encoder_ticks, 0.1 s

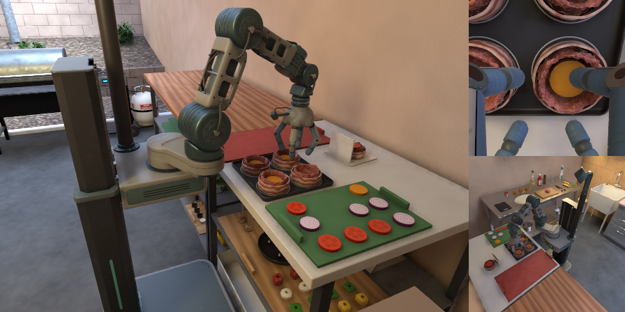R joints 64 -76 17 109 0 54 -34, 488 -75 75, 0 0 -100, 70 71 0, 72, tips 0 -45 158, 45 0 157, 0 45 157, -45 0 157. Torso joints 584. Base. Camera -99 -903 527, 35 83 -44, 92 -39 1
2778,1185,2238,3291,2047,2663,1664,72,0,-45,158,45,0,157,0,45,157,-45,0,157,584,0,0,2048

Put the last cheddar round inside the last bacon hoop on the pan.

2822,1228,2292,3213,2049,2688,1576,71,0,-45,158,46,0,157,0,46,157,-45,0,157,583,0,0,2048
